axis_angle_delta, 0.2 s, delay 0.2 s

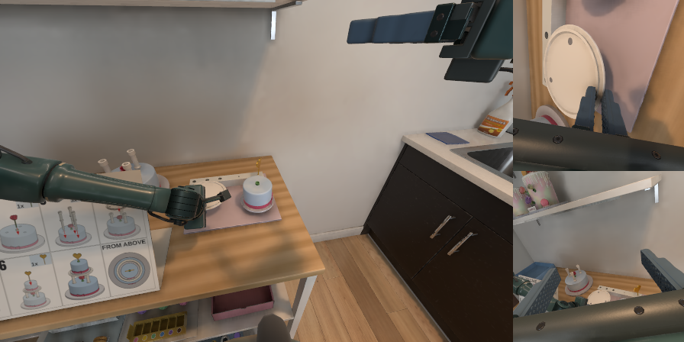R 421 -130 521, 71 70 -7, 70 -71 -4, 110. L 527 204 69, 63 11 -77, -75 -14 -64, 11. Base. Camera 116 6 527, 80 6 -59, 7 -100 0

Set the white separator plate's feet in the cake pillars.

right position: 0.0 0.0 0.0
left position: 3.9 3.8 5.7; rotation: 0.02 -0.02 1.00 16.7; gripper: 0.0
base: 0.0 0.0 0.0
